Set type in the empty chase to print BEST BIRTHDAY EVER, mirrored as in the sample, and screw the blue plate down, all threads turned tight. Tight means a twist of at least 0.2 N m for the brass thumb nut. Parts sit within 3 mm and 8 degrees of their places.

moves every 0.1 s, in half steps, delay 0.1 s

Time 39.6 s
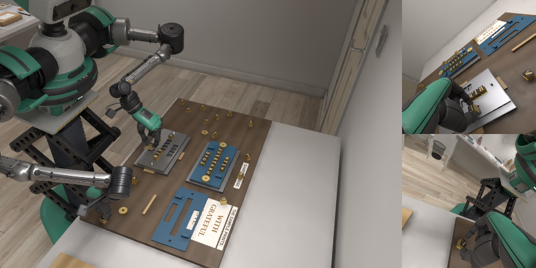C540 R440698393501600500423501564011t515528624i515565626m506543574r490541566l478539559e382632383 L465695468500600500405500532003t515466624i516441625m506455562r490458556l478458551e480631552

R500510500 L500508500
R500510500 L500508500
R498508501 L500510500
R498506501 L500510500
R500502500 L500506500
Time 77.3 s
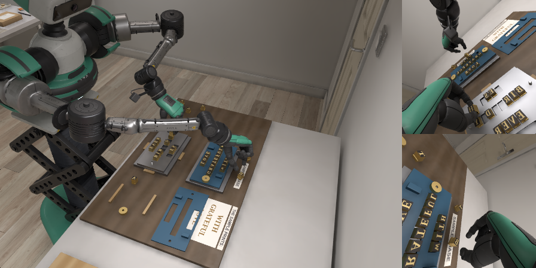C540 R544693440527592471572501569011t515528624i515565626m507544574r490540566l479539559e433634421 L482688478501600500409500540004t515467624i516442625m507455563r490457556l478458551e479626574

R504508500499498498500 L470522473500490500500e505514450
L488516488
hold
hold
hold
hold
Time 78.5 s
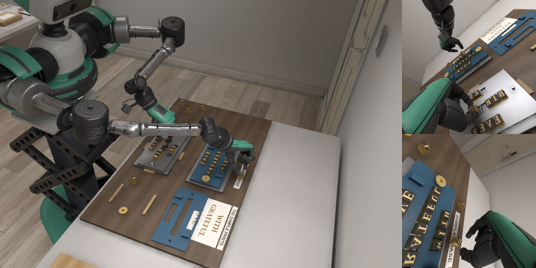C540 R545696440529591471570501571011t515528624i515565626m507544574r490540566l479539559e435637424 L477693473500600500406500534004t515467624i516442625m507455563r490457556l478458551e481628562

R498512504 L498508501
R499510503 L500508500
R500510500 L500508500
R500510500 L500508500
R500510500 L498508501
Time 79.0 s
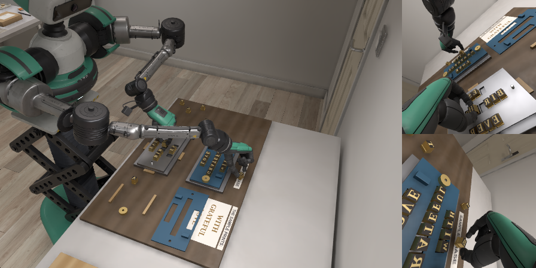C540 R545700440528591471571501571011t515528624i515565626m507544574r490540566l479539559e434639425 L477696473500600500406500535004t515467624i516442625m507455563r490457556l478458551e481630562

R500508500 L498508501
R498504501 L500510500
R498502501
hold
hold
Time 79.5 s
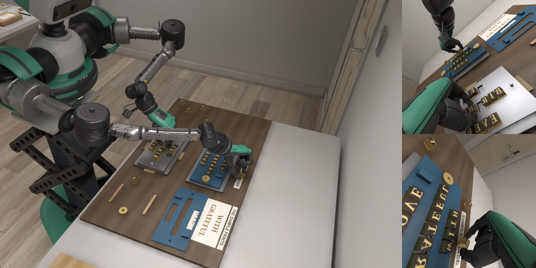C540 R545702440528591471571501571011t515528624i515565626m507544574r490540566l479539559e434640425 L477698473500600500406500534004t515467624i516442625m507455563r490457556l478458551e481631561

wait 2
Rt500502500i500498500 Lt501490497i502509497
Rt500505500i500494500 Lt500496499i500504499
Lt500501500i500499500
Rt500505500i501494500
Rt500504500i500499500 Lt500502500i500498500
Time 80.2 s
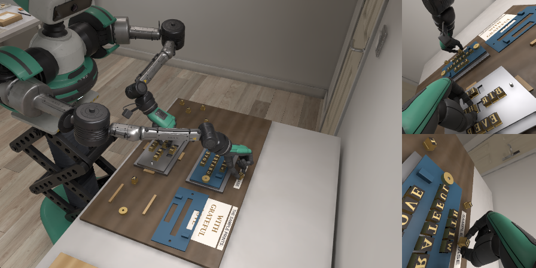C540 R545702440528591471571501571005t515532624i515561626m507544574r490540566l479539559e434640425 L477698473500600500406500534005t515468625i516441626m507455563r490457556l478458551e481631561

Rt500502499i500496499 Lt500502500
Rt501506498i501492497m500500499r500500499l500500499 Lt500504500i499496500
Rt501509497i502488496m500500497r500500497l501500497 Lt500503500m500500502r500501502l500501501
Rt501511497i502488496 Lm500501505r500502504l500501504
Rt501512496m500500497r500500497 Li500498500m500501504r500504505l500501503
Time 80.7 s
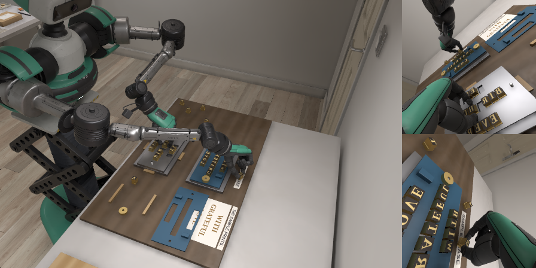C540 R545702440528591471571501571003t515533624i516559625m507544573r490540565l479539558e434640425 L477698473500600500406500534011t515472625i515437625m507455563r490457556l478459551e481631561

Rm500500497r500500497l500500498 Lm500501507r500502506l501501505
Rm500500497l500500498 L498486501r500500504
Rm500500497r500500497l500500498 L498468501m500499504r500499503l500500503
Rt501511497m500500497r500500497l500501498 L503452510m500500502r500500502l500500502e499472514
R500496500 L509444523498504501500t500499500m500500502r500500502l500500502e496466537
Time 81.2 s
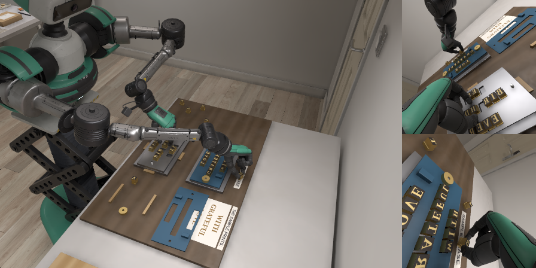C540 R545702440528591471571501571002t515534624i516559625m507544568r491540561l479539555e434640425 L477695473500600500406500534012t515472625i515435626m507457571r490459563l478460557e481630562

R498478501m500500497r500501497l500501498 L519456552498508501500r500500502e491474575
R497454502499502498500 L529476580500512500500m500500502e480486604
R487440505499508498500m500500497r499501498l500501498 L539488605500516500500l501501501e462494632
R470438513500516500500 L545490620500518500500e439500652
R447458520501528502500 L541492617500518500500e425504640
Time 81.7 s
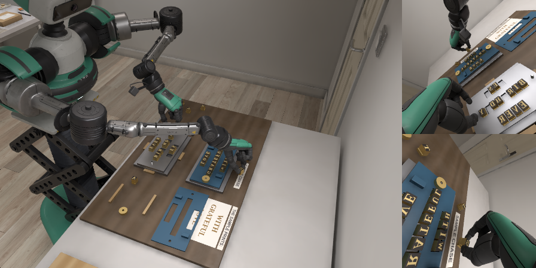C540 R544694440529591470572500569003t515534624i516559625m507544564r490541557l478541552e433635421 L483686489500600500409501542011t515471625i515435626m507457574r490459566l478460559e476624584

R429484526501540502500m500501499r500502499 L535496602501516502500
R419498527501546502500 L534494594500514500500
R404502534501556502500 L539494602500516500500
R388500543501566502500 L545494615500518500500
R377498547500572500500 L542494615500518500500
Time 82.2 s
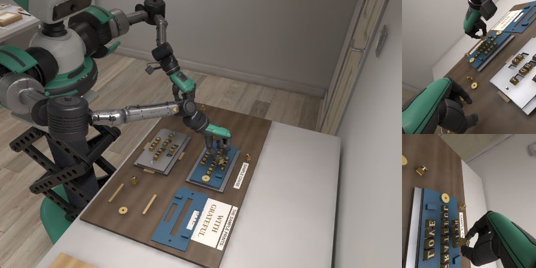C540 R525688447516591462592501539003t515534624i516559625m507545562r490543556l478541551e426623410 L494684517500600500417501556011t515471625i515435626m507457574r490459566l479461560e454626615

R372498547500574500500e511490514 L537494601500516500500
R376500545498572501500e521492527 L528496574500512500500
R385502542499568503500e526500536 L519496547502508499500
R412510531499554503500 L510498522
R441522521498536504500 L504498507
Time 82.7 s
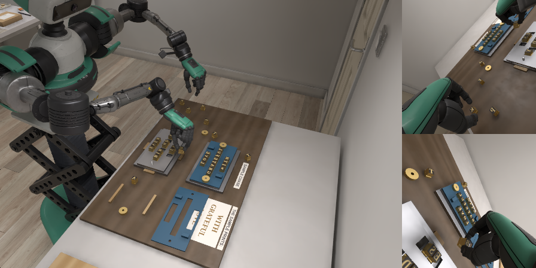C540 R492688459492592461597499477003t515534624i516559625m507545562r490543556l478541551e428621413 L502683541501600499424501566011t515471625i515435626m507457574r490459566l479461560e435629626

R468520512498520504500
hold
hold
R500500500501500502500
hold
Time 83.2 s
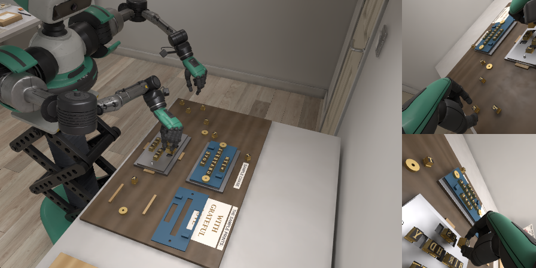C540 R483691462484591462592499460003t515534624i516559625m507545562r490543556l478541551e431624416 L503683542501600500425501566011t515471625i515435626m507457574r490459566l479461560e434629627

R500504500501498502500
R501508502500496500500
R501510502500496500500
R501510502
R500512500500498500500
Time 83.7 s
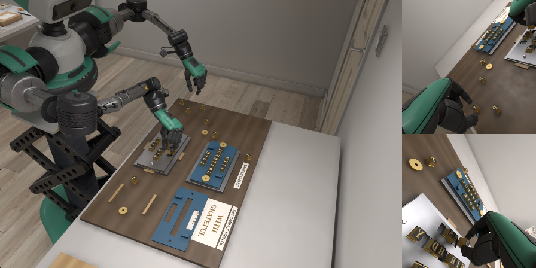C540 R483693462484591462592500462003t515534624i516559625m507545562r490543556l478541551e431625416 L503683541501600500425501566011t515471625i515435626m507457574r490459566l479461560e434629627

R500512500
R500510500
R500510500
R498510501
R498510501
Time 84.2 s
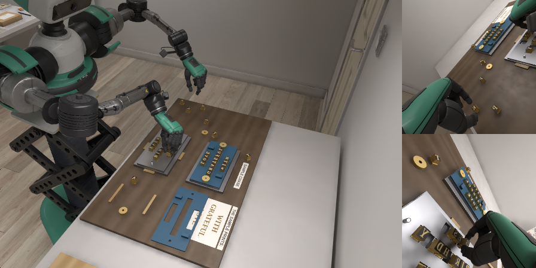C540 R484696462485591462593500463003t515534624i516559625m507545562r490543556l478541551e431626416 L503683541501600500425501566011t515471625i515435626m507457574r490459566l479461560e434629627

R500510500
hold
hold
L508502486500502500500
L519504470500504500500
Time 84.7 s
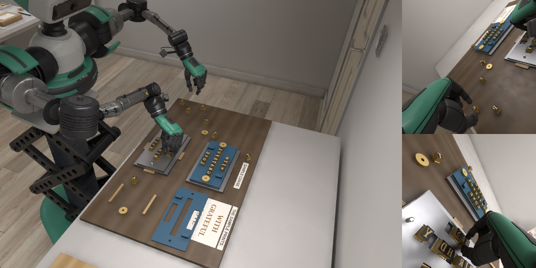C540 R484698462485591462593500463003t515534624i516559625m507545562r490543556l478541551e431627417 L503683541501600500425501566011t515471625i515435626m507457574r490459566l479461560e434629627

L538506443500508500500
L555506416500510500500
L569510397500512500500e609482422
L575512386500514500500
L579510382501516497500
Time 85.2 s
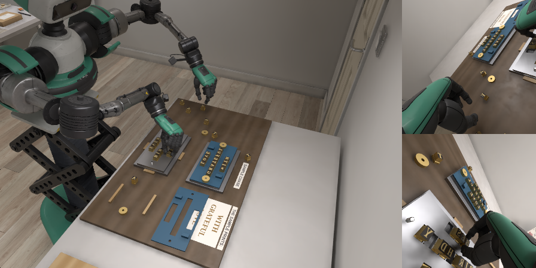C540 R484698462485591462593500463003t515534624i516559625m507545562r490543556l478541551e431628417 L514685524500600500430500571011t515471625i515435626m507457574r490459566l479461560e454626615

L578510380499516498500
L577510383499514498500
L577510383499514498500e560508369
L579510382501516497500e547512359
L578508384500516496500
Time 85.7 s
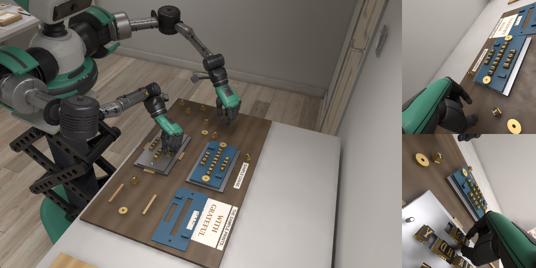C540 R484698462485591462593500463003t515534624i516559625m507545562r490543556l478541551e431628417 L535688493499600500441499580011t515471625i515435626m507457574r490459566l479461560e476626584

L567508400498512497500
Rt502512497 L555506416499510498500
L546510433499508498500
L535522449498506497500
L519528470
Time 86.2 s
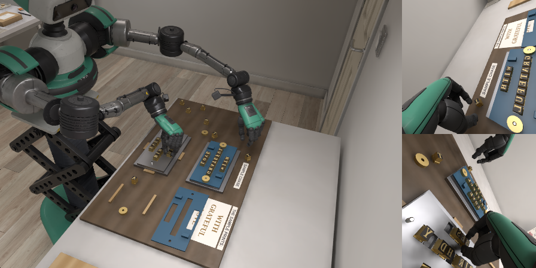C540 R484698462485591462593500463003t515534624i516559625m507545562r490543556l478541551e431628417 L551691468499600500450499587011t515471625i515435626m507457574r490459566l479461560e479633546

L507516489501502497500
L504504500
hold
hold
hold
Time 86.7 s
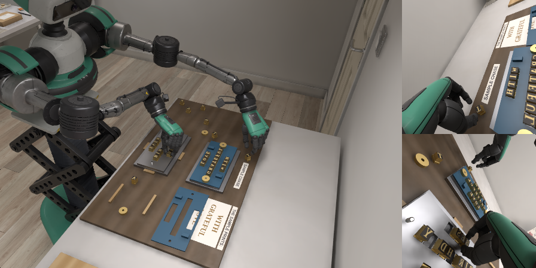C540 R484698462485591462593500463003t515534624i516559625m507545562r490543556l478541551e431628417 L554695464501600500452500588011t515471625i515435626m507457574r490459566l479461560e476636534

L496510498
L494522494
L495528496
L498526497
L500518500
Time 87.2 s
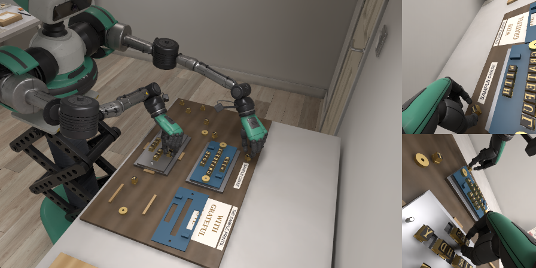C540 R484698462485591462593500463003t515534624i516559625m507545562r490543556l478541551e431628417 L553699464501600500452500588011t515471625i515435626m507457574r490459566l479461560e475638533

L499512498
hold
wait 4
L500498500
hold
hold
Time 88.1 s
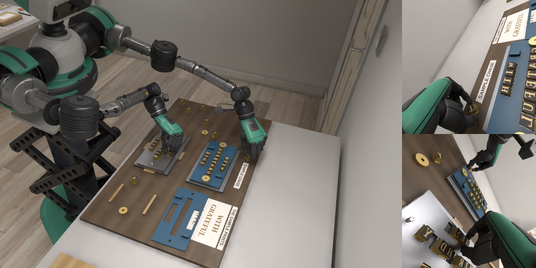C540 R484698462485591462593500463003t515534624i516559625m507545562r490543556l478541551e431628417 L553701463501600500452500587011t515471625i515435626m507457574r490459566l479461560e474639530

hold
Rt501506498i501495498 Lt500495500i500505500
Rt501500500i500499500
Rt500499500i500501500 Lt500495500i500506500
Rt500498500i500501500 Lt500495500i501506500
Rt500498500i500502500 Lt500499500i500503500
Rt500497500i500503500 Lt501495498i501505498l500500499
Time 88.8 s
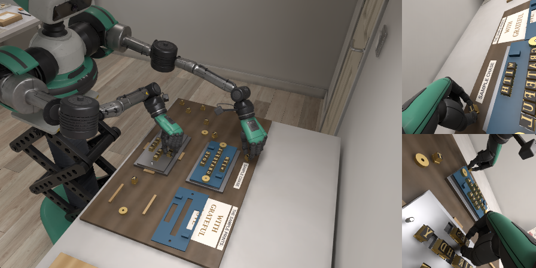C540 R484698462485591462593500463006t515532625i516561626m507545562r490543556l478541551e431628417 L553701463501600500452500587004t515467625i515440626m507457574r490459566l479461560e474639530

Rt500496500i499504500m500499504r500499504l500500502 Lt501490496i501509496m500500497r500500497l500500498
Rt500497500l500499503 Lt501487496i502511496l501500497
Rm499499508r500498507l501498506 Lm500500497r500500497
Rm499500505 Lm500500497r500500497l501499497
R498490501m499500504r500500504l500500503 L498484501m500500497r500500497
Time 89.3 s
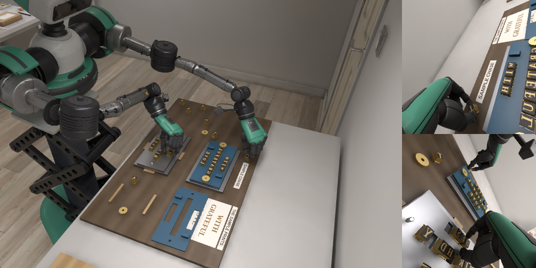C540 R484698462485591462593500463011t515528625i515565626m507544567r490541560l478540554e431628417 L553701463501600500452500587002t515466624i516441625m507456571r490460563l479461557e474639530

R498474501m500500502r500500502l500500502e499482498 L498460501m500500497r500500497l500500498
R496462498502496499500m500500502r500500502l500500502e491474489 L495442503500506500500i502512496m500500497r500500497l500500498
R490462492503488498500m500500502 L480440502498516501500
R481474479508472498500m500500502r500500502 L457452502498534501500m500500497r500499497l500499498
R469490467513452499500m500500502r500499501 L433478505501558502500e513494550
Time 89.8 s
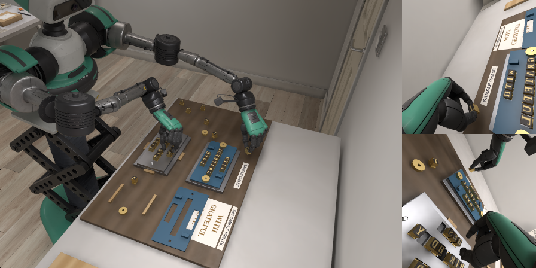C540 R483692461487592463594500466011t515528625i515566626m506544572r490541565l478540559e429623414 L552691463501600500456501590002t515465624i516440626m507456567r490460559l479460553e477635538

R459498454517436501500m500500502 L415494506501576502500m500500497l500499498e509504539
R450500446520424502500 L404500506501586502500e502510527
R447498445523420503500 L404498506498584501500m500499498r499499499l500499499e501510513
R452496450522424506500 L411498506498578501500
R458498453518432508500e378492463 L418500507501572502500
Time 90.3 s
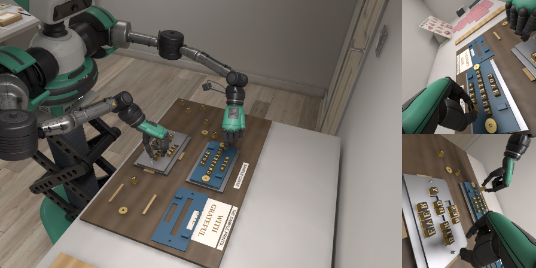C540 R473691450505597474597501525011t515528625i515566626m506543574r490540566l478540559e399622388 L530688465501600499520500598003t515466624i516440626m507456563r490459557l479459551e479635548

R466498458517438509500 L425502507501568502500
R471498459515442510500 L431502506501562502500
R471498459513444511500 L433502505501560502500
R470498457512442512500 L421500505501570502500
R468500458511440514500 L405500505501582502500e496500477
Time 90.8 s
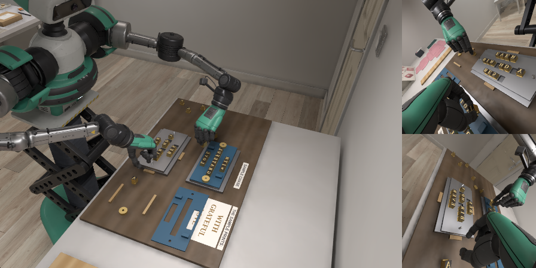C540 R463690439507599491568502574011t515528625i515565626m506543574r490540566l478540559e375622382 L511688466501600499572500570003t515466624i516440626m507455563r490458556l478459551e479637546

R475510466509450511500 L399502506501588502500e495496473
R483522480505466509500 L399500506501590502500e494498471
R490520492503482505500 L404498506501586502500e492500470
R496508498 L411502506501580502500e492500470
R499500498 L430510507501562502500
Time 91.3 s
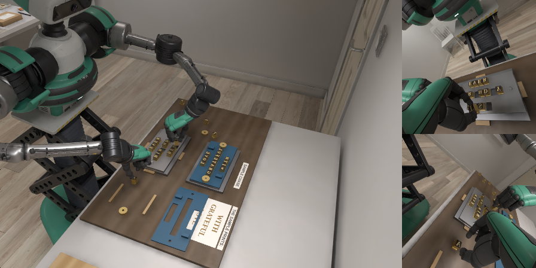C540 R457694432501600499536500593011t515528625i515565626m506543574r490540566l478540559e375625382 L486688468501600498600499500003t515465624i516440626m507455563r490458556l478459551e478637540

L454520504501540502500t502489497r500499499
L478518502501520502500
L491508501501508502500
hold
hold
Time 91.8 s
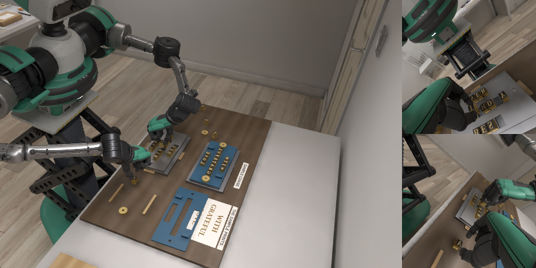C540 R457694432501600499536500593011t515528625i515565626m506543574r490540566l478540559e375625382 L475692469500600499594500466003t516466624i516441625m507455563r490457556l478459551e476638537

L500500500
R498502501 L500504500
R498508501498498501500 L501508497
R497512502 L501508497
R497510502500496500500 L500508500
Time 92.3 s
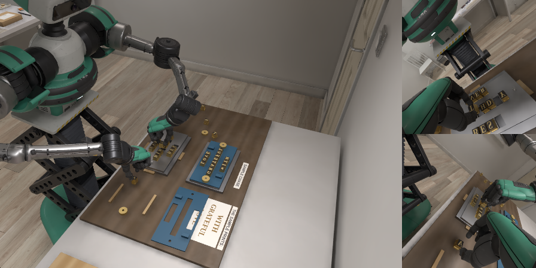C540 R457695432501600499535501594011t515528625i515565626m506543574r490540566l478540559e376625382 L475693468499600499594500466003t516466624i516441625m507455563r490457556l478459551e476639536

R497510502 L500508500
R497510502500498500500 L500508500
R497512502 L500506500
R498512501 L500508500
R500510500 L500508500
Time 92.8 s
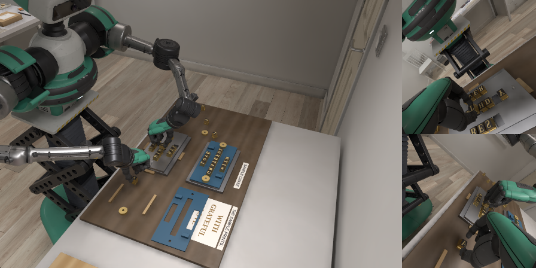C540 R456698432501600499533501594011t515528625i515565626m506543574r490540566l478540559e376626382 L475695468499600499594500466003t516466624i516441625m507455563r490457556l478459551e476640536

R500510500 L500508500
R500510500 L498508501
R500508500 L498510501
R500504500 L500510500
hold
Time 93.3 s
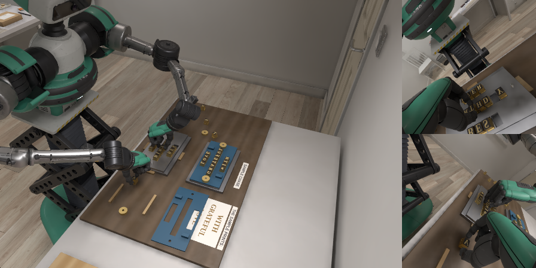C540 R456701432500600499533501594011t515528625i515565626m506543574r490540566l478540559e377627382 L475698468499600499594500467003t516466624i516441625m507455563r490457556l478459551e476641536

hold
hold
Rt500506500i501494500 Lt501494498i501506498
Lt500499500i500501500
Ri501493500 Lt500501500i500499500
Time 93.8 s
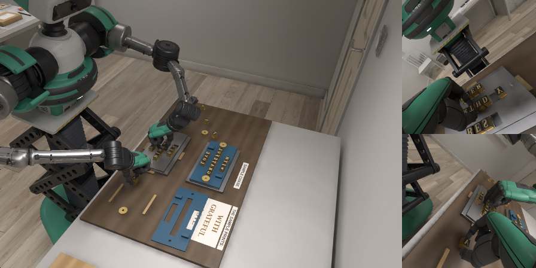C540 R456701432501600499533501594008t515530625i515563626m506543574r490540566l478540559e377627382 L475698468499600499594500466004t516466624i516440625m507455563r490457556l478459551e476641536

Rt500505500i501493500 Lt500502500i500498500
Rt500502499i500496499 Lt500502500i500498500
Rt500507497i501493497m500500499r500500499 Lt500503500i499497500
Rt501511496i502489495m500500497r500500497l500500497 Lt500504500i499497500m500501504r500500503l500500502
Rt501513496i502489496l501500497 Li499497500r500501504l500501503
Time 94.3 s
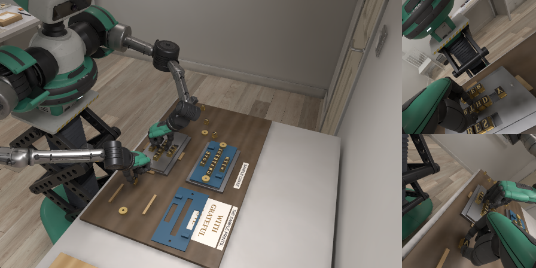C540 R456701432501600499533501594003t515533624i516559626m506544574r490540565l478540559e377627382 L475698468499600499594500466009t515469625i516437626m507455563r490457556l478459551e476641536

Rm500500497r500500497 Lm499501508r500502507l501502506
Rm500500497r500500497l501501498 Ll501502505
R498486501m500500497l500500498 L498490501r500500504l500500503
R498462501t501511497m500500497r500500497l500500498 L498474501m500500502r500500502l500500502
R503444505500504500500m500500497r500500497l500500498e490480499 L506464503500496500500m500500502r500500502l500500502
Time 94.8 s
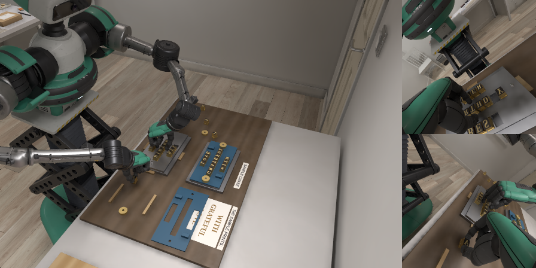C540 R456699432501600499533501594002t515534624i516559626m506544569r490540561l479540555e377626382 L475697468499600499594500466012t515472625i515434626m506457571r490459563l478460557e476641536

R506438515500512500500 L517466509500490500500m500500502e507480512
R516452530500528500500m500500497r500501498l500501498 L537476520500478500500m500500502r500500502e511484526
R526476552499548503500 L563488532500462500500r500501501e513490541
R530496563499560503500m500500497r500501498l500501498 L577500540500452500500m500499501
R534498566500562500500 L583500542500450500500
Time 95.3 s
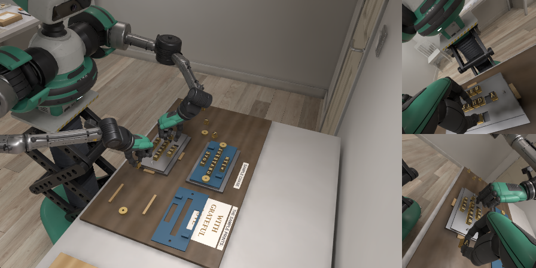C540 R460688440499600499556502582002t515534624i516559626m506544565r491540558l478541552e376621382 L485691473499600499599500487012t515472625i515434626m506457573r490460566l478461559e478638541

R530500563500560500500e545488509 L581500543500450500500
R529500564499560498500m500501499r499502499e554506510 L581498543500448500500m500500501
R531500568499564498500e569520515 L585498542500448500500
R535498567501566497500e584532525 L588498543500446500500
R540498576501572497500e609540543 L586500544501446497500
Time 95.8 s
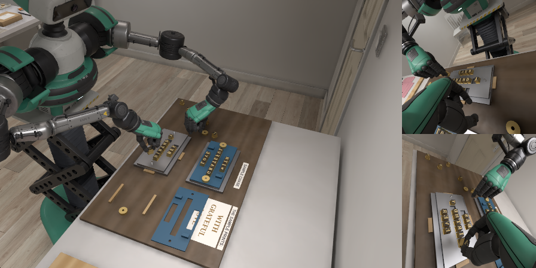C540 R469688457499600499592502539003t515534624i516559626m507545563r490542556l478541551e390620385 L507690484499600499594501534012t515472625i515434626m506457574r490460566l478461559e480638552

R544502586499582498500 L581504543501450497500
R545498585499582498500 L566508533499460498500
R540498576498574497500 L544522523500474500500
R529508557499556498500 L521520511500486500500
R517520536499538498500 L506508503
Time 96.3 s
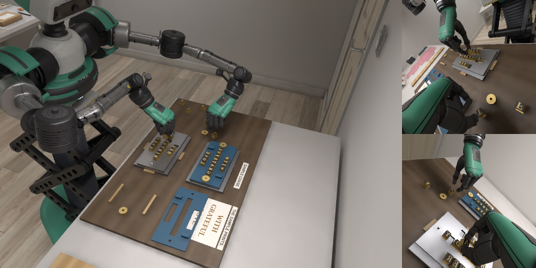C540 R480688478500600500596500473003t515534624i516559626m507545563r490542556l478541551e421627404 L524694493499600499576501565012t515472625i515434626m506457574r490460566l478461559e480638556

R507518517499520498500
R501508506
hold
hold
Rt502511496r500501500
R499504498 L498504501
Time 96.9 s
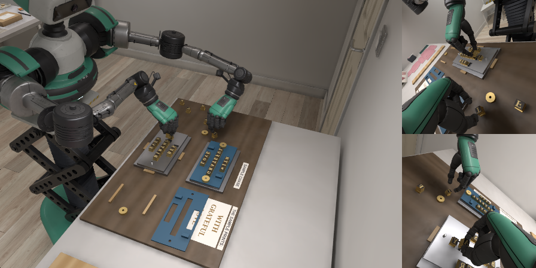C540 R481691482500600500592500461003t515534624i516559626m507545563r490542556l478541551e428630412 L525694493500600499575501566012t515472625i515434626m506457574r490460566l478461559e480639556

R501508497502502499500 L498508501
R501510497e499500498 L497512502
R499510498499502498500e501498502 L497512502502502499500
R498508501 L497510502
R498506501 L498510501
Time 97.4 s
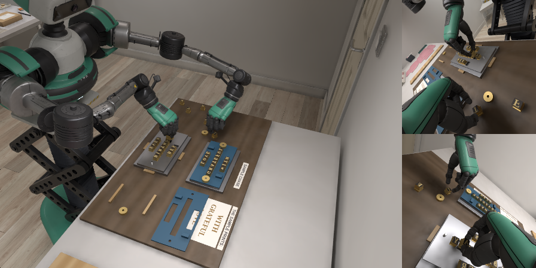C540 R481693481501600500591499460003t516534624i516559626m507545563r490543556l478541551e428631412 L524697494500600500576500565012t515472625i515434626m506457574r490460566l478461559e480640557

R500508500 L498512501
R500508500 L500510500
R500508500 L500510500
R500508500 L500510500
R500508500 L498510501
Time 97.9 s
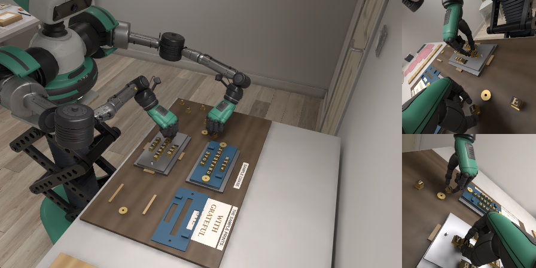C540 R482696481501600500591499460003t516534624i516559626m507545563r490543556l478541551e428632413 L524700494500600500576500565012t515472625i515434626m506457574r490460566l478461559e479641556

R500508500 L497506499
R498508501 L500504500
hold
hold
hold
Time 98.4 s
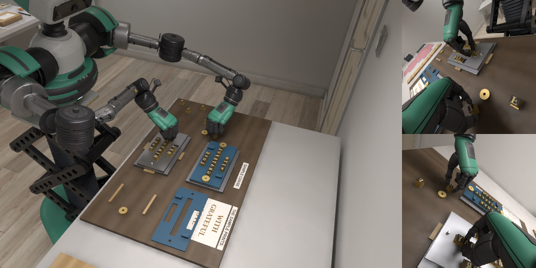C540 R482698481501600500591499459003t516534624i516559626m507545563r490543556l478541551e428633413 L524701494500600500576500565012t515472625i515434626m506457574r490460566l478461559e479642556

hold
R500500500t501510498i501490497 Lt500498500i500503500
Rt501504499i501495499 Lt500494500i501507500
Rt500499500i500501500
Lt500495500i501507500
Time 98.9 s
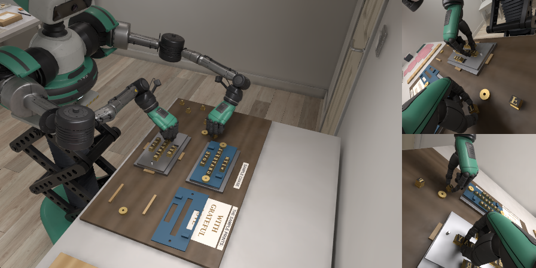C540 R482698481501600500591499460004t516533624i516559626m507545563r490543556l478541551e428633413 L524701494500600500576500565007t515469625i516438626m506456574r490460566l478461559e479642556

Rt500499500i500502500 Li500502500
Rt500498500i500502500 Lt500495498i501506498m500500499
Rt500497500i499503500 Lt500491497i501510496m500500497r500499498l501500498
Lt501488496i502513495r500500497
Ri499503500m500498503r500498503l500500503 Lm500500497l501500497
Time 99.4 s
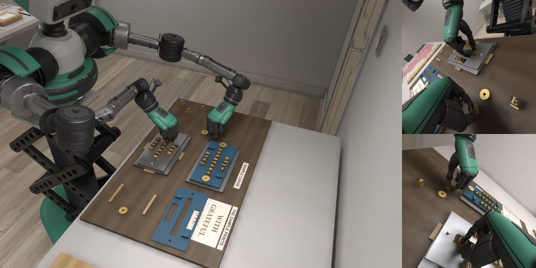C540 R482698481501600500591499460009t515530624i516563626m507545563r490543556l478541551e428633413 L524701494500600500576500565003t515467624i516442626m506456573r490460565l479461558e479642556

Rm500497505r500499503l500499503 Lt501487496m500500497r500500497
Rt500499500m500499508r500498506l501498506 Lm500500497r500500497l501500498
R499486498l500499504 L497480499t501488496m500500497r500500497l500500498
R499470498m500500504l500500503 L497456499
R495452491500498500500m500500502r500500502l500500502 L491440496499508498500m500500497r500500497l500500498e506470510
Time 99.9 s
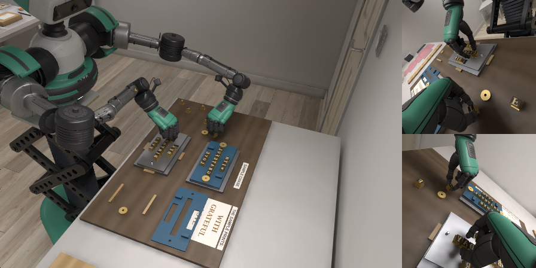C540 R482696481501600500591499460010t515529624i515565626m507543571r490541562l478540557e428633413 L524699494500600500576500565003t515467624i516442625m506456568r490460561l479460555e479641556

R491444480500496500500m500500502r500500502 L478440490500518500500e504468502
R481454456501492502500m500500502r500500502 L453456475500536500500m500500497r500499497l500499498
R470474429501488502500r500500502l501500501e437478433 L427482459501558502500
R461486402501484502500m499501502e405482414 L406496447501576502500m500500497l500499499
R451490382500482500500e373488408 L394500442501584502500
